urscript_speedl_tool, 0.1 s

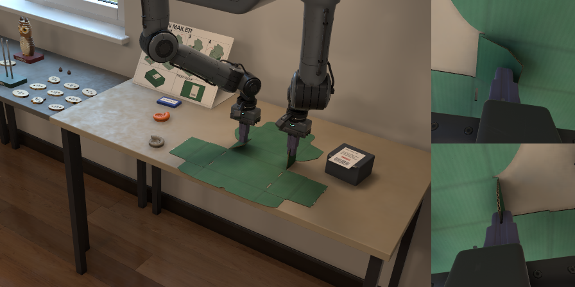R 301 908 1555, 0 100 0, 84 0 -54, 2. L 143 925 1660, 0 100 0, 84 1 -54, 0. Base. Camera 973, 2 50 87, 100 -5 0

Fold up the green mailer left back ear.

speedl(in_tool([0.000, 0.000, 0.000, 0.00, 0.00, 0.00]), a=5) # right
rq_move(251) # right
speedl(in_tool([-0.008, 0.019, 0.056, 0.00, 0.00, 0.00]), a=5) # left
rq_move(254) # left
set_base([0.000, 0.000, 0.00])
